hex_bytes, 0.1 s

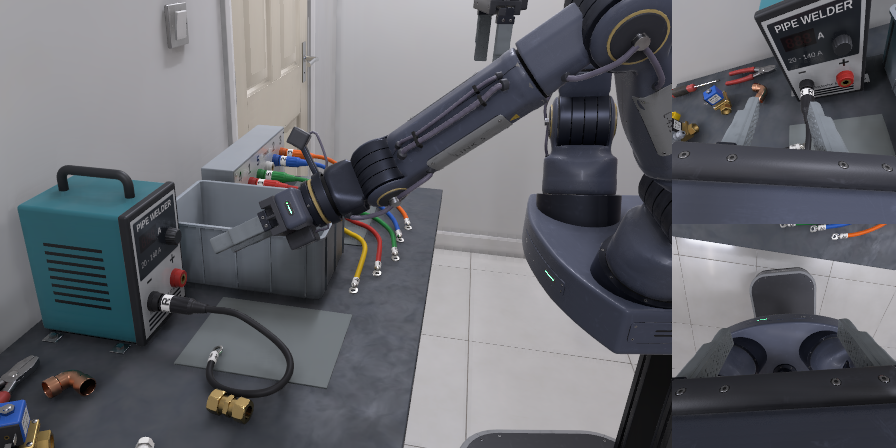R 251 152 980, 0 100 0, -1 0 100, 110. L -135 354 705, -89 46 -2, 20 42 88, 50. Base. Camera 527, 1 42 91, 100 -2 0

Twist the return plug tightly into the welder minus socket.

done
